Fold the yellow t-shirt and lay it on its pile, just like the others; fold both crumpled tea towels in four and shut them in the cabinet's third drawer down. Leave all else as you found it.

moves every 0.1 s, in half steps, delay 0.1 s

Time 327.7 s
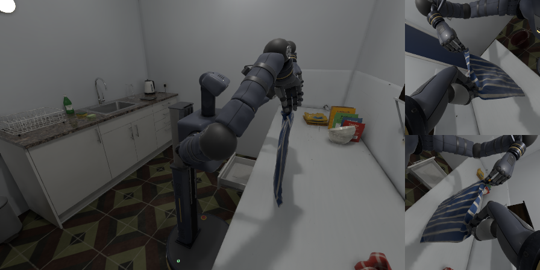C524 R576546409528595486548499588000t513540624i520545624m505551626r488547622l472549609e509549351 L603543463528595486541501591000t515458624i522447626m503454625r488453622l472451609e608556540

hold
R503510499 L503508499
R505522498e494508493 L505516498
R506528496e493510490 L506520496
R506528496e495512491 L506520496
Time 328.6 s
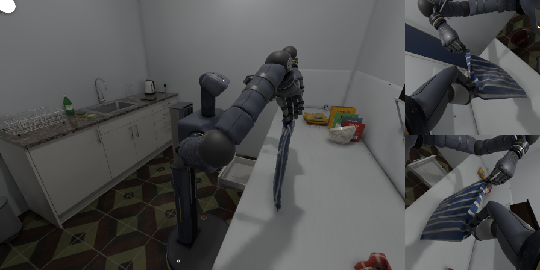C524 R578554408528595486548499588000t513540624i520545624m505551626r488547622l472549609e508553348 L605549462528595486541501591000t515458624i522447626m503454625r488453622l472451609e609560542

R514524493e502512495 L514518493
R520520489e506510496 L522518490
R525518487 L525520487
R526520485 L526520485
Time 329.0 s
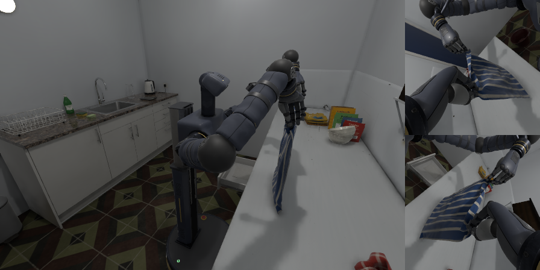C524 R581559406528595486548499588000t513540624i520545624m505551626r488547622l472549609e508556347 L608553461528595486541501591000t515458624i522447626m503454625r488453622l472451609e610563542

R532526483 L532526483
R537532481502498501500 L537532481
R539536480 L539536480502500501500
R542538479499500502500 L542536479
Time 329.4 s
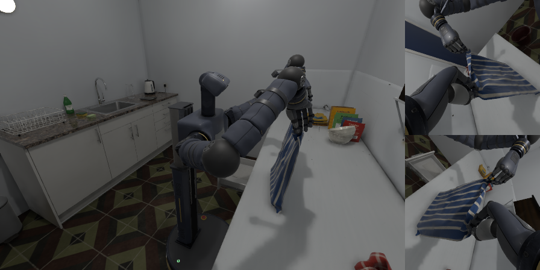C524 R589566402527595487547498588000t513540624i520545624m505551626r488547622l472549609e512560346 L616559457527595487541501591000t515458624i522447626m503454625r488453622l472451609e612567540

R541536481 L540538479499500502500
R539536480500500500500e515514500 L539538480499500502500
R539536480502500501500e513514499 L539536482e506514492
R538536480e517514501 L539536480e505512489
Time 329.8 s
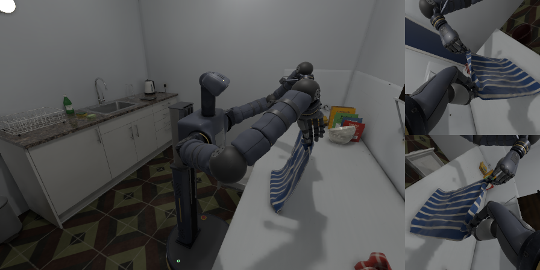C524 R598574398526596487547499588000t513540624i520545624m505551626r488547622l472549609e516564346 L625568452526596487541501591000t515458624i522447626m503454625r488453622l472451609e614571538

R539536480 L540536479502500501500e506514487
R540536479500500500500 L540536479
R540536479 L539536480
R539536480501500503500 L541538481499500502500
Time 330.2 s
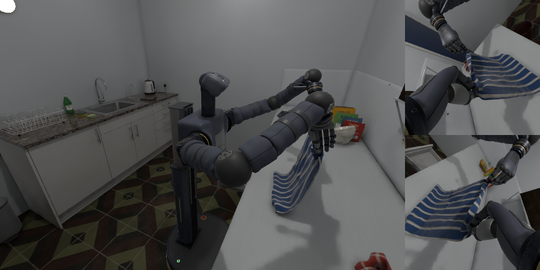C524 R606582393526596488547499588000t513540624i520545624m505551626r488547622l472549609e520568346 L633576448525596488541501591000t515458624i522447626m503454625r488453622l472451609e616575535

R539536480 L539536480
R539536480 L539536480
R539536480 L539536480502500501500
R539536480e523512508 L539536480
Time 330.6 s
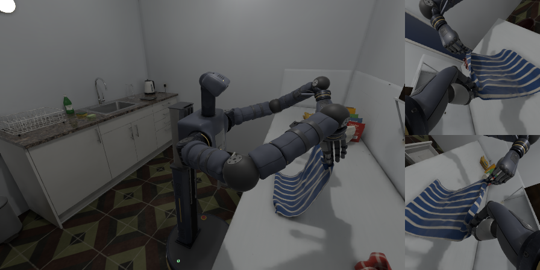C524 R615590389524596488547499588000t513540624i520545624m505551626r488547622l472549609e526572348 L642584443524596488541501591000t515458624i522447626m503454625r488453622l472451609e617578530

R539536480502500501500e524510511 L539536480
R539536480 L539536480500500500500
R539536480 L539536480
R540536479499500502500 L540536479499500502500
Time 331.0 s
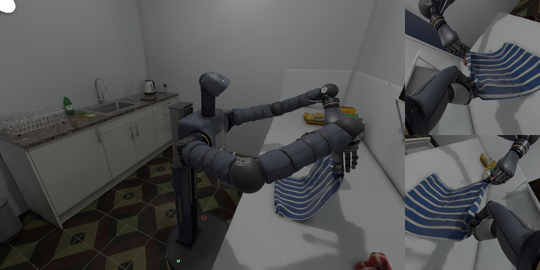C524 R624598385524597489547498588000t513540624i520545624m505551626r488547622l472549609e532575350 L651592439524596488542501591000t515458624i522447626m503454625r488453622l472451609e618581525

R540536479 L540538479
R539536480 L539536480502500501500
R539536480 L539536480e500502465
R539536480500500500500 L539536480e500500465
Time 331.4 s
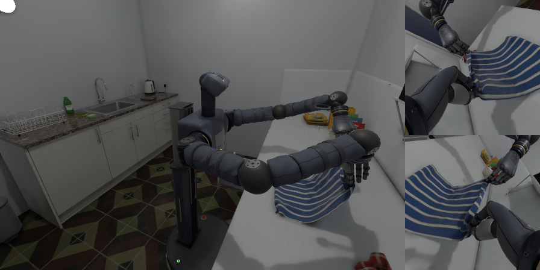C524 R632605381523597489547499588000t513540624i520545624m505551626r488547622l472549609e537578354 L659599435522597489542501591000t515458624i522447626m503454625r488453622l472451609e619583519

R539536480 L539536480500500500500
R537534481 L537534481
R523520488500502500500 L523522488
R508506497
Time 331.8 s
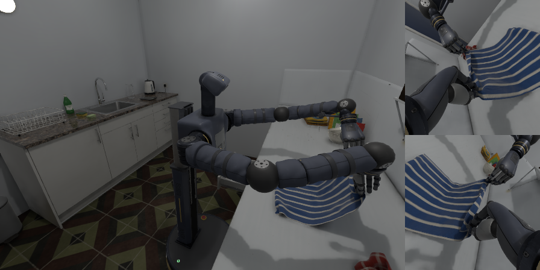C524 R641614376522597489547499588000t513540624i520545624m505551626r488547622l472549609e545582360 L668608431522597489542501591000t515458624i522447626m503454625r488453622l472451609e618584509

R499498502500500500500
hold
hold
hold
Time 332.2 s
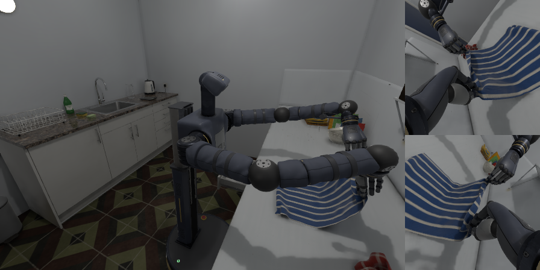C524 R641614376522597490548499588000t513540624i520545624m505551626r488547622l472549609e545582360 L668608431522597489542501591000t515458624i522447626m503454625r488453622l472451609e618584509

hold
R498498499
hold
R501494498 L503494499
